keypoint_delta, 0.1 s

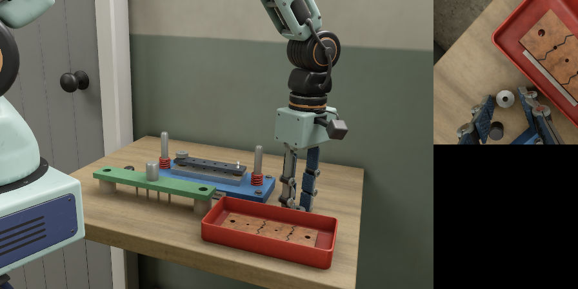R 162 330 660, 0 100 0, -78 0 -63, 42. Base. Camera 355, 1 31 95, 100 -3 0

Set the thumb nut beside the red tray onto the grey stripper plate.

R500499500469500475531500525
